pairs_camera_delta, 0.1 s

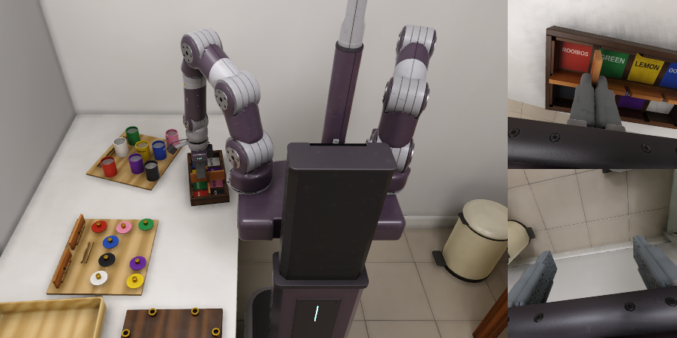R 446 -31 1480, -1 75 67, -100 0 -2, 94. L -183 16 1455, -1 75 66, -17 -65 74, 5. Base. Camera 1072, 1 -74 -67

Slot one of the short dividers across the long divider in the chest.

R: position x=+0 y=+0 z=+0 | L: position x=+0 y=+12 z=+11 rotation rx=+0.7 ry=+0.4 rz=+0.3 grip=-5 | base forward=+0 left=+0 turn_left=+0.0
